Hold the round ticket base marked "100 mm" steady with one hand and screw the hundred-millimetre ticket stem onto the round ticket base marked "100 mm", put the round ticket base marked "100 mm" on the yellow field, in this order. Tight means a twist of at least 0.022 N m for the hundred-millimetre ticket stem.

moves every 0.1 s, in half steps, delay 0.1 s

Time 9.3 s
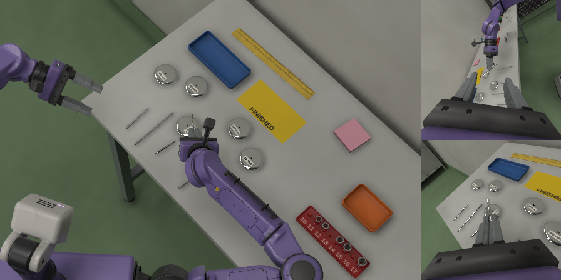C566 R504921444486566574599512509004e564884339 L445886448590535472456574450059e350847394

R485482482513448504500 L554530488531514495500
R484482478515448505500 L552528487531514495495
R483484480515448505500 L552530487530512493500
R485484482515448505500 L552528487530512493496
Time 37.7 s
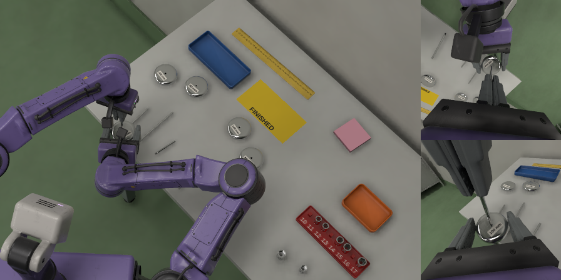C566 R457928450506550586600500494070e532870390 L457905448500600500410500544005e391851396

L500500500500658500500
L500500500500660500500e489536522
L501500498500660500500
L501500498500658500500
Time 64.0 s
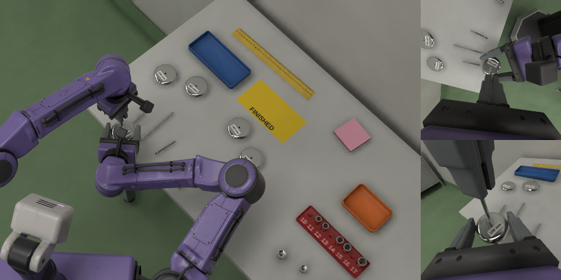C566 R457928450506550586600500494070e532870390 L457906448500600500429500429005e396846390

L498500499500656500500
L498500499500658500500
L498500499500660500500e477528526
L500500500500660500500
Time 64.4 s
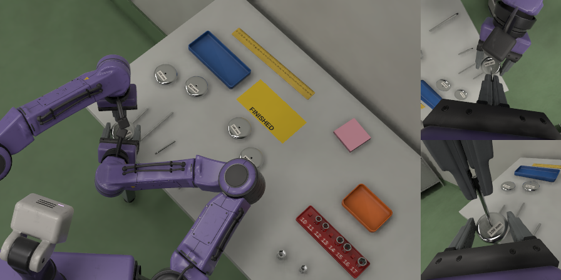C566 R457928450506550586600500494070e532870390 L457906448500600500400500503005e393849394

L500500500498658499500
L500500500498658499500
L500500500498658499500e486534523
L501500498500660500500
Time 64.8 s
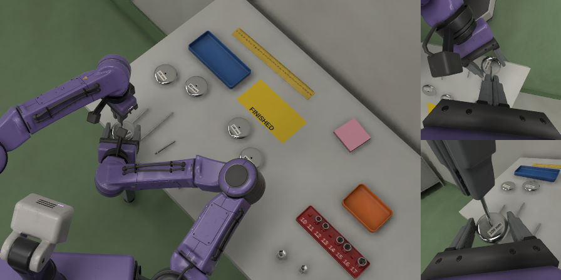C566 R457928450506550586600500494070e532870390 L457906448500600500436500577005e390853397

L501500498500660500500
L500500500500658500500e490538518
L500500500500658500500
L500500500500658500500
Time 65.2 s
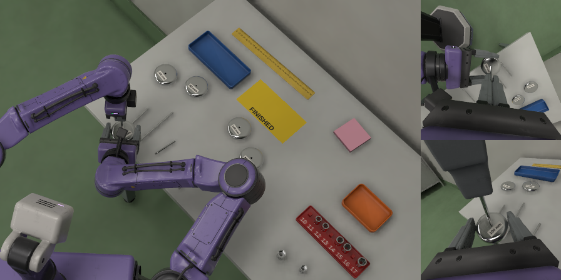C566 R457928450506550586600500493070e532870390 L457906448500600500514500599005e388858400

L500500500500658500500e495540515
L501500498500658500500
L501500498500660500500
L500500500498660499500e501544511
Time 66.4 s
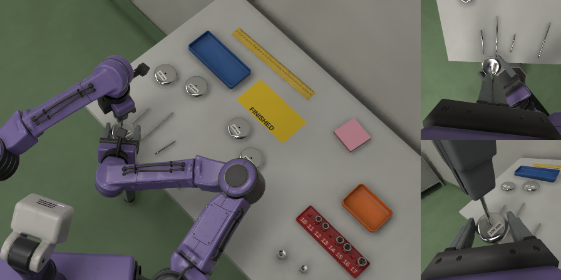C566 R457928450506550586600500494070e532870390 L457906448500600500547500412005e389876405

L500500500500652500500
L501500498500612500500
L501500498500566500500
hold
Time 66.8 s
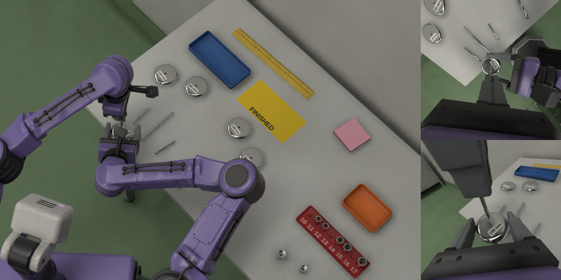C566 R457928450506550586600500493070e532870390 L457906448500600500476500403005e391880405

hold
hold
hold
L498498499500454500515e496492501
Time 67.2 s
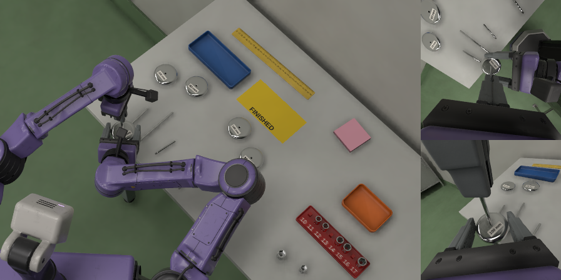C566 R457928450506550586600500493070e532870390 L457906448500600500468500405005e391880405

L498498499500408500511
L498498499500368500500e487472500
L498500499500350500500
L500500500501344498500
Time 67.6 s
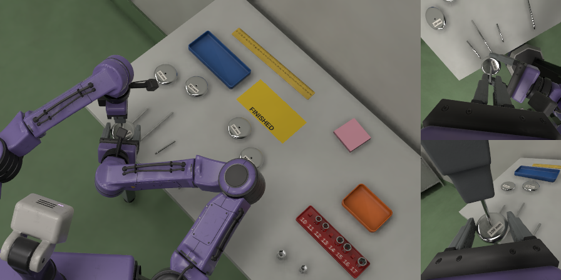C566 R457928450506550586600500494070e532870390 L457906447500600500513500401016e390878405

L500500500501342498500e488460498
L500498500500342500500
L500498500500342500500e494468494
L500498500500340500500
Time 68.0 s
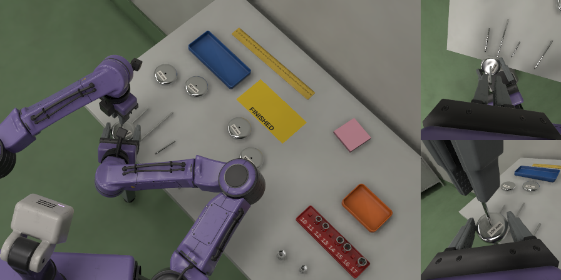C566 R457928450506550586600500494070e532870390 L457906447500600500582500442016e388872404

L500498500500340500500
L498500499500340500500e495462490
L498498499500342500500
L498498499500342500500
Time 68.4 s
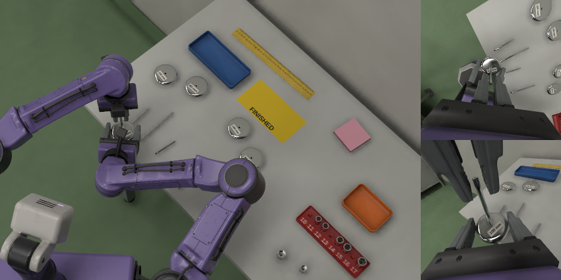C566 R457928450506550586600500494070e532870390 L457906448500600500597500523016e388866403

L500498500500342500500e502464486
L500498500500340500500
L501500498500340500500
L500500500500340500500e507468483
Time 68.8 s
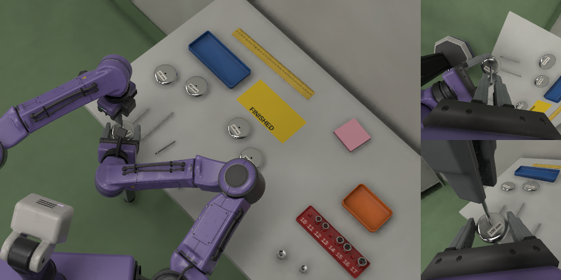C566 R457928450506550586600500494070e532870390 L457906448500600500549500587016e388860401

L498500499500342500500
L498498499500342500500
L498498499500342500500e511470480
L500498500500340500500
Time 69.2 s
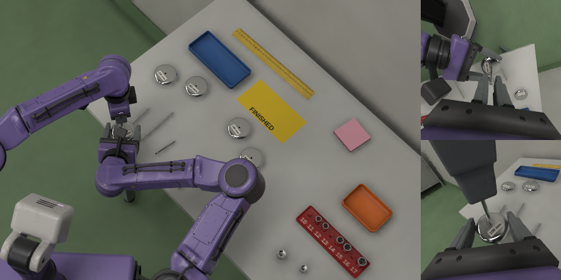C566 R457928450506550586600500494070e532870390 L457906448500600500468500595016e389855398

L500500500500340500500
L500498500500340500500e516474478
L500498500500342500500
L500498500500342500500
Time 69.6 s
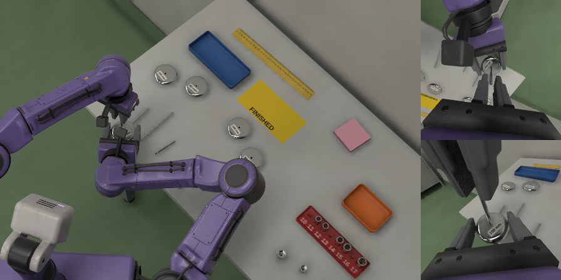C566 R457928450506550586600500494070e532870390 L457906448500600500408500539016e392851395

L498498499500342500500
L500498500500340500500e520480477
L498498499500356500484
L500500500500434500500
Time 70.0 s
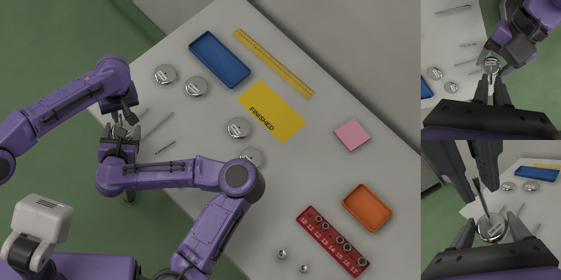C566 R457928450506550586600500494070e532870390 L457906448500600500409500458016e395847391

L500500500500524500500
L500500500500600500500
L500500500500638500500e478520522
L498500499500652500500
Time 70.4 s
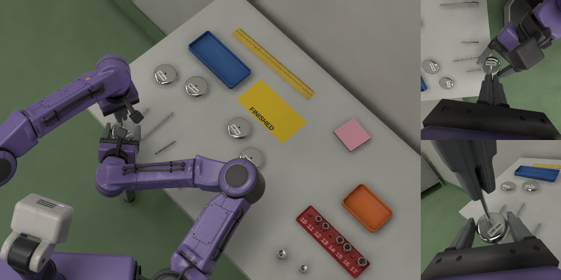C566 R457928450506550586600500493070e532870390 L457906448500600500407500464005e395847391

L498500499501656498500
L498500499501658498500
L500500500500658500500e479528525
L500500500500660500500
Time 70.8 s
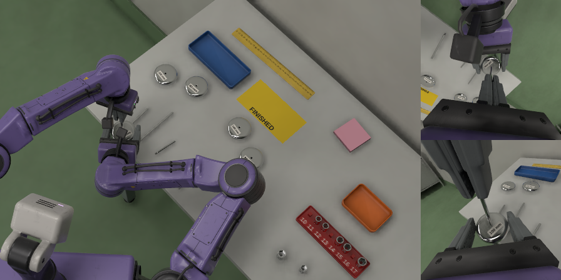C566 R457928450506550586600500494070e532870390 L457906448500600500410500544005e392850394

L500500500500660500500
L500500500500660500500e486534523
L501500498500658500500
L501500498500658500500
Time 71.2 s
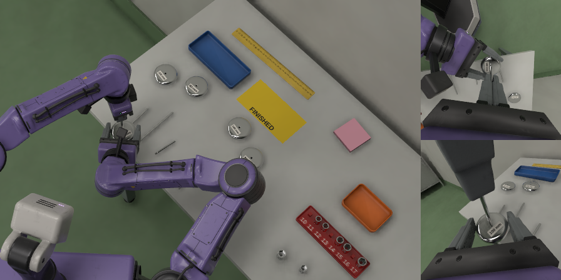C566 R457928450506550586600500493070e532870390 L457906448500600500473500596005e389854398

L501498498500658500500e491538520
L500500500498658499500
L500500500498658499500
L500500500498658499500e495540515
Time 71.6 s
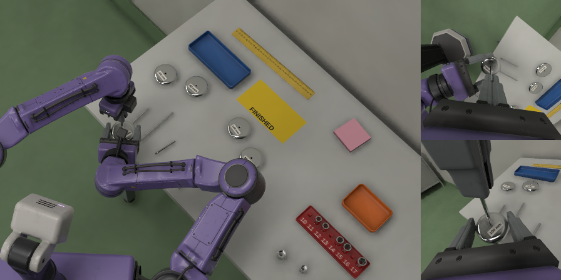C566 R457928450506550586600500493070e532870390 L457906448500600500553500585005e388859401

L500500500500660500500
L501500498500660500500
L501500498500660500500e501540511
L501500498500658500500
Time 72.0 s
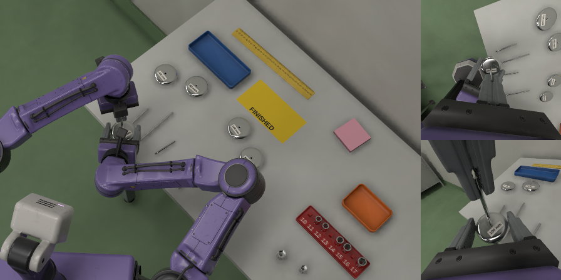C566 R457928450506550586600500493070e532870390 L457906448499600500599500517005e387865403

L500500500498658499500e504546508
L500500500498658499500
L500500500498660499500
L498500499500660500500e511544506
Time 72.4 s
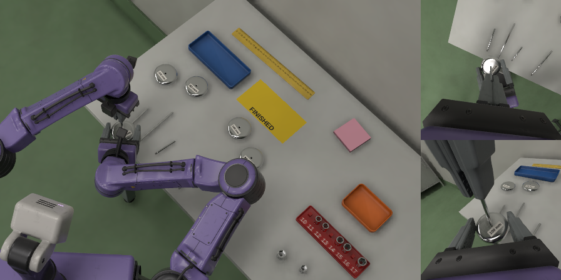C566 R457928450506550586600500493070e532870390 L457906448500600500579500438005e388871404

L498500499500658500500
L498500499500658500500
L500500500500650500500
L500500500500612500500e513528500
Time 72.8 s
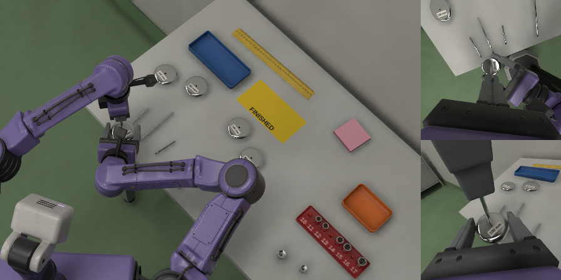C566 R457928450506550586600500494070e532870390 L457906448500600500507500400005e390877405

L500500500500568500500
hold
hold
hold
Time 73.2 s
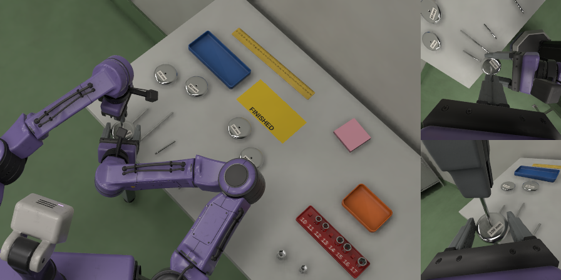C566 R457928450506550586600500494070e532870390 L457906448500600500469500405005e391881405

hold
L501498498500454500514
L501498498500406500511e487474500
L499498497500366500500
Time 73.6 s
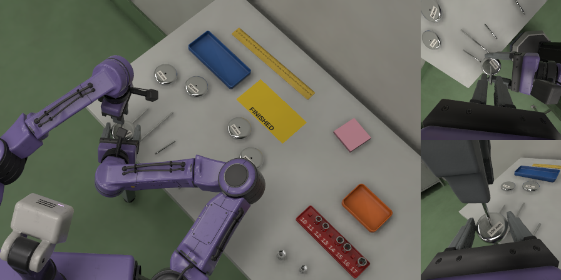C566 R457928450506550586600500494070e532870390 L457906448500600500477500403019e391881405

L498500499500350500500e485466500
L498500499501344498500
L500500500501342498500
L500498500501342498500e490464497
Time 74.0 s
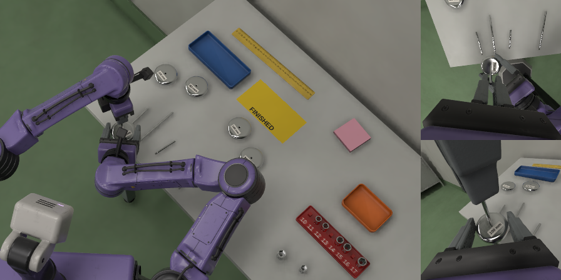C566 R457928450506550586600500494070e532870391 L457906447500600500551500414016e389875405

L500498500500340500500
L500498500500340500500
L500498500500340500500e497460489
L498498499500342500500
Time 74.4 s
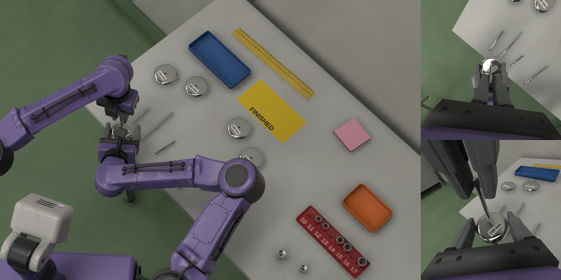C566 R457928450506550586600500494070e532870390 L457906447500600500598500481016e388869404

L498500499501342498500e497464491
L498500499500342500500
L500500500500340500500e502468486
L500498500500340500500
